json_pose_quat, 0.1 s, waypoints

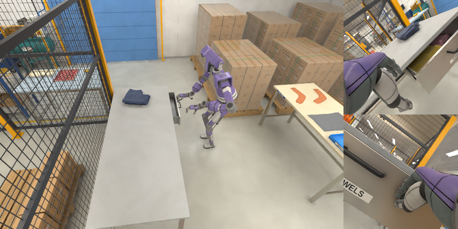R 468 -231 702, 66 5 -75, 75 6 66, 3, tips 15 38 124, 21 56 126, 4 56 125, -12 56 122. L 391 234 883, 24 -9 -97, -90 34 -26, 70, tips 14 -5 124, 21 -89 125, 4 -89 125, -13 -90 122. Base. Camera 806 1741 2262, -9 -73 -68, -99 12 1
{"right": {"position": [0.468, -0.231, 0.702], "rotation": [0.239, 0.637, 0.686, 0.258], "gripper": 0.003, "thumb": [0.015, 0.038, 0.124], "index": [0.021, 0.056, 0.126], "middle": [0.004, 0.056, 0.125], "ring": [-0.012, 0.056, 0.122]}, "left": {"position": [0.391, 0.234, 0.883], "rotation": [0.075, -0.565, 0.815, -0.107], "gripper": 0.070, "thumb": [0.014, -0.005, 0.124], "index": [0.021, -0.089, 0.125], "middle": [0.004, -0.089, 0.125], "ring": [-0.013, -0.090, 0.122]}, "base": [0.000, 0.000, 0.000]}

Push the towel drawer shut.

{"right": {"position": [0.489, -0.232, 0.703], "rotation": [0.222, 0.642, 0.694, 0.236], "gripper": 0.008, "index": [0.021, 0.056, 0.125], "middle": [0.003, 0.066, 0.129], "ring": [-0.013, 0.057, 0.122]}, "left": {"position": [0.392, 0.234, 0.883], "rotation": [0.072, -0.566, 0.815, -0.107], "gripper": 0.069, "thumb": [0.015, -0.005, 0.124], "index": [0.021, -0.088, 0.125], "middle": [0.004, -0.090, 0.125]}}
